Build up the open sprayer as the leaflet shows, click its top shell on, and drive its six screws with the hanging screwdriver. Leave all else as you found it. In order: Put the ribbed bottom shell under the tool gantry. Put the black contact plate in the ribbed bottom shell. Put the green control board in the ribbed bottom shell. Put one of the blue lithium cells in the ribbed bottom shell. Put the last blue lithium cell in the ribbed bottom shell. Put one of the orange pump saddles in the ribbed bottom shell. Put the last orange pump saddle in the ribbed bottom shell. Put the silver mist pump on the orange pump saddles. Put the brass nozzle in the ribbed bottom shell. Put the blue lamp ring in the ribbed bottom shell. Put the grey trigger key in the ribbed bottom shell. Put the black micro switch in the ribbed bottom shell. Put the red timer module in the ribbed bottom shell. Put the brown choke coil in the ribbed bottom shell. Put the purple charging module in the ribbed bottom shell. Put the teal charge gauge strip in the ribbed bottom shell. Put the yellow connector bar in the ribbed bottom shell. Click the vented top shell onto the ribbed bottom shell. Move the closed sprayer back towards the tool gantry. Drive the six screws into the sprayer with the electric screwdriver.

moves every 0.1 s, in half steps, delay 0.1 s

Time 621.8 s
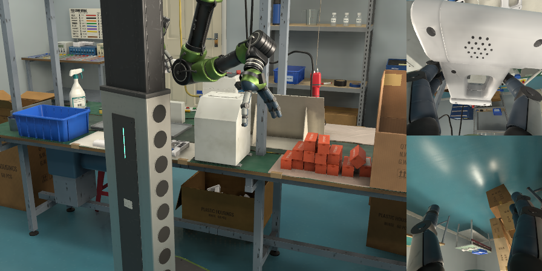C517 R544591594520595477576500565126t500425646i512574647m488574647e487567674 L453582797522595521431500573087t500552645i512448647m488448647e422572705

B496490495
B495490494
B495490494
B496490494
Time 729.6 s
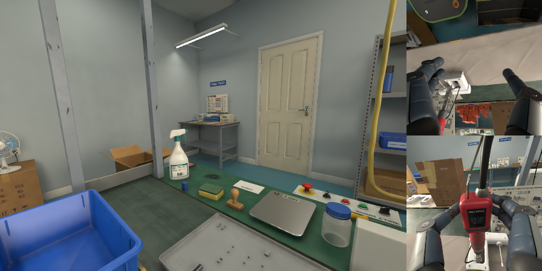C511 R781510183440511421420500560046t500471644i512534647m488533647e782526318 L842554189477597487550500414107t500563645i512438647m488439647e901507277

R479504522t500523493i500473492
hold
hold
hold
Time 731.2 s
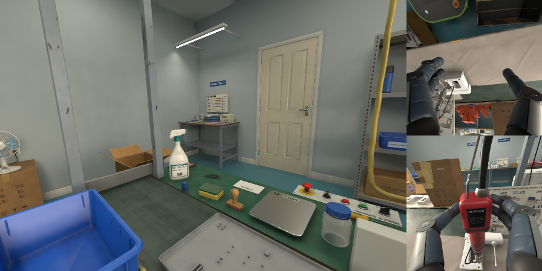C511 R778511187440511421420500561046t500471644i512534647m488533646e781526324 L842555189477597487550500414107t500563645i512438647m488439647e901507277

hold
R508504505500500502500
R511508507
R513514508
R511518505
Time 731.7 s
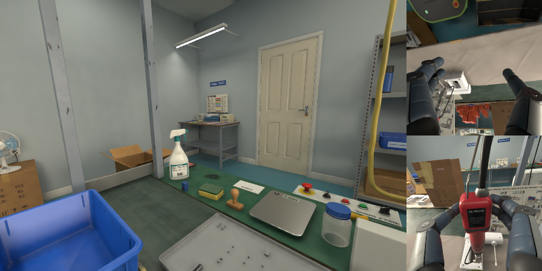C511 R778511188440510421421500561046t500471644i512534647m488533646e781526324 L842555189478597487550500414107t500563645i512438647m488439647e901507277

R508522505
R504524502
R502524502
R502522500
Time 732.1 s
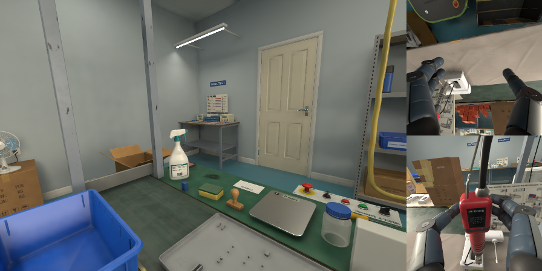C511 R779515188440510421421500561046t500471644i512534647m488533646e781525326 L842555189478597487550500414107t500563645i512438647m488439647e901507277

R502516502
hold
hold
hold
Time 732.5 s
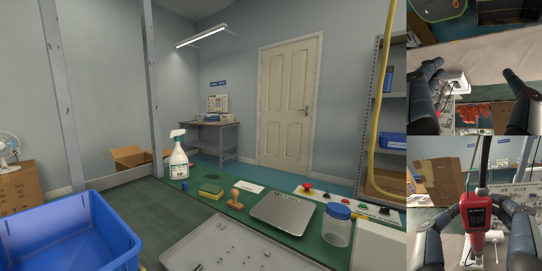C511 R779516188440509421420500561046t500471644i512534647m488533646e780525326 L842554189477597487550500414107t500563645i512438647m488439647e901507277

hold
hold
R500514500
hold
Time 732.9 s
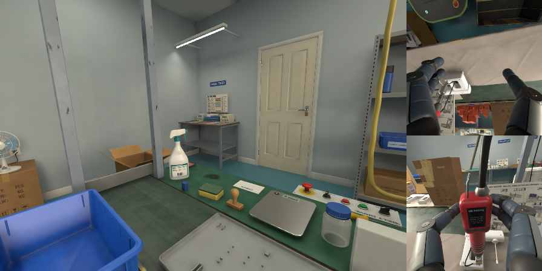C511 R779516188440509421420500560046t500471644i512534647m488533646e780525326 L842555189477597487550500414107t500563645i512438647m488439647e901507277

hold
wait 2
R500494500
R498476500
R478466500
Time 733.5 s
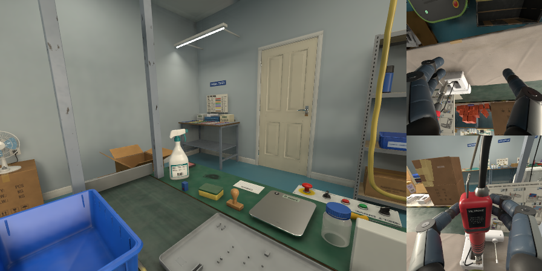C511 R779515188440511421420500561046t500471644i512534647m488533646e781525326 L842555189477597487550500414107t500563645i512438647m488439647e901507277

R454462497
R434476499
R426486500
R422494499
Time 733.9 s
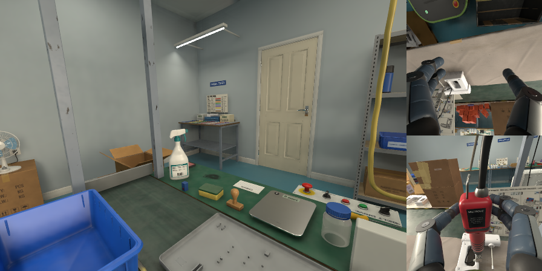C511 R770511188440511421420499560046t500470644i512533647m488533646e783525326 L842554189477597487550500414107t500563645i512438647m488439647e901507277

R420496499
R418496497
R418496497
R420496497
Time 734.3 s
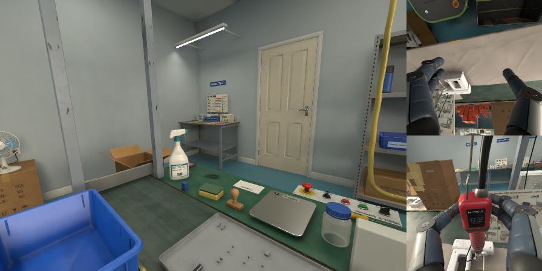C511 R757510187440511421420499560046t500470644i512533646m488533646e786525326 L842555189477597487550500414107t500563645i512438647m488439647e901507277

R422498499
R434502499
R450506500
R470504501
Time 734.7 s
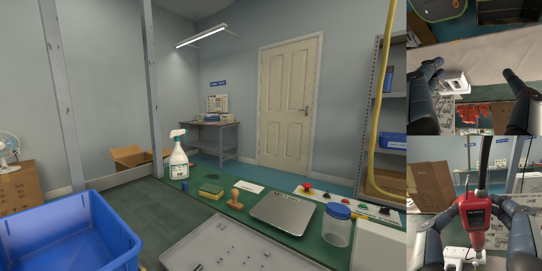C511 R744510187440510421420499560046t500470644i512533646m488532646e788526322 L842555189477597487550500414107t500563645i512438647m488439647e901507277

hold
hold
hold
hold
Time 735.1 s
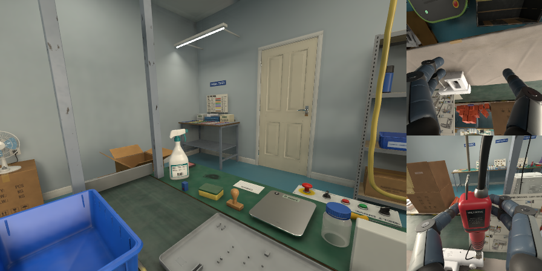C511 R742511187440510421420499561046t500470645i512533646m488532646e788526321 L842555189477597487550500414107t500563645i512438647m488439647e901507277

R500500500500500500500
R500500500
hold
hold
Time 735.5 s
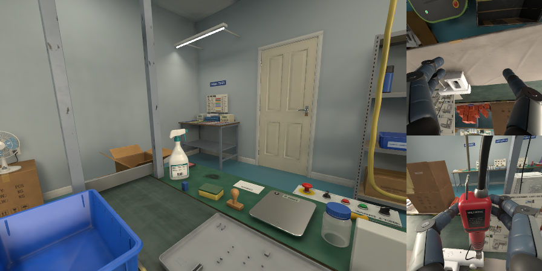C511 R742511187440510421420499561046t500470645i512533646m488532646e788526321 L842555189477597487550500414107t500563645i512438647m488439647e901507277

hold
R498506500
R496510500
R494516499
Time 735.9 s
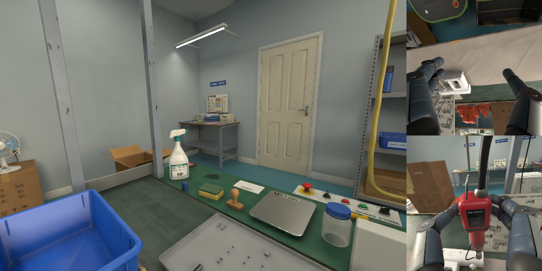C511 R741512187440510421421499561046t500470645i512533646m488532646e788526321 L842555189477597487550500414107t500563645i512438647m488439647e901507277

R496518500
R498520500
R500524500
R500524500
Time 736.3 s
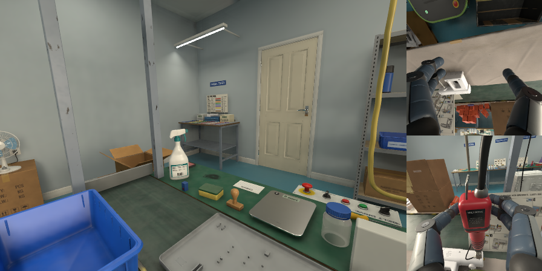C511 R741515187440510421420499561046t500470645i512533646m488532646e789526322 L842555189477597487550500414107t500563645i512438647m488439647e901507277

R500522500
hold
hold
hold
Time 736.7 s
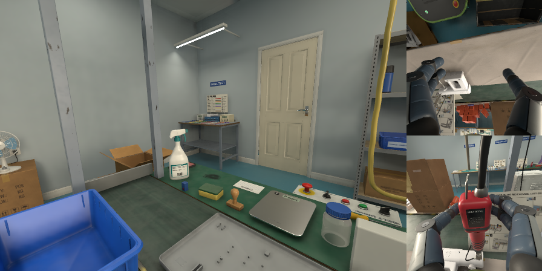C511 R741516187439509421421499561046t500470645i512533646m488532646e789526322 L843554189477596487550500414107t500563645i512438647m488439647e901507277

hold
hold
hold
R498516500
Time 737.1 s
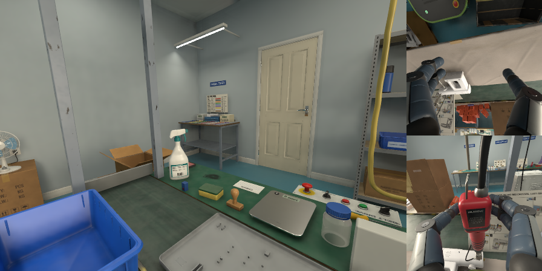C511 R741516187439509421421499561046t500470645i512533646m488532646e789526322 L843555189477597487550500414107t500563645i512438647m488439647e901507277

hold
hold
hold
hold
R500498500
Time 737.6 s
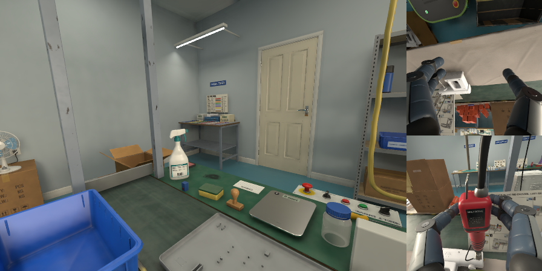C511 R741516187439508421421499561046t500470645i512533646m488532646e789526322 L843554189477597487550500414107t500563645i512438647m488439647e901507277

R502480502
R504474519500500496500
R508474537496500496500
R511498549495500493500
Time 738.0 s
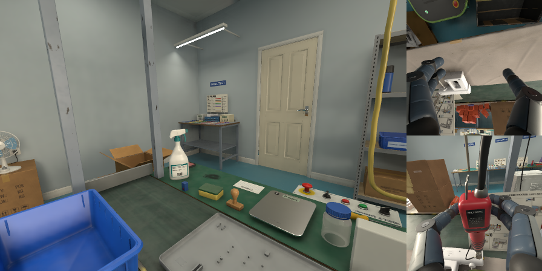C511 R741513188440510421420501561046t500470645i512533646m488532646e789526322 L842555188478597487550500414107t500563645i512438647m488439647e901507277

R511516545494500495500
R507530531496500496500
R502536514
R500526502498500498500
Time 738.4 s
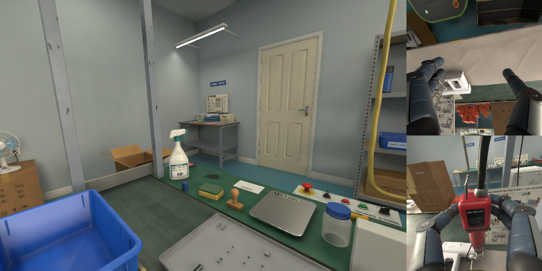C511 R743517196440510420420505560046t500470645i512532646m488532646e792524330 L843554189477597487550500414107t500563645i512438647m488439647e901507277

hold
hold
hold
R500500502
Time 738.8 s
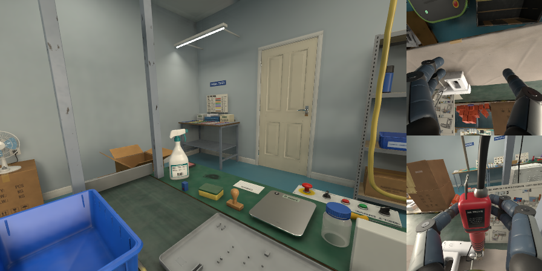C511 R743518195440510420421506560046t500470645i512532646m488532646e792524331 L842555189477597487550500414107t500563645i512438647m488439647e901507277

hold
hold
hold
hold
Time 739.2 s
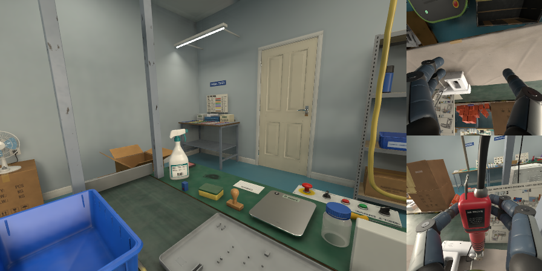C511 R743518196440510420421506560046t500470645i512532646m488532646e792524331 L842555189477597487550500414107t500563645i512438647m488439647e901507277

hold
hold
hold
hold
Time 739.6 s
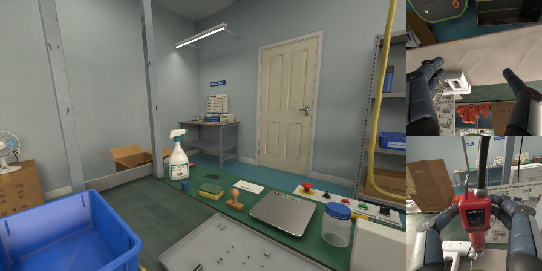C511 R743518196440510420421506560046t500470645i512532646m488532646e792524331 L842555189477597487550500414107t500563645i512438647m488439647e901507277

hold
hold
Rt500520495i500480495m500480495
Rt500508499i500492499m500492499
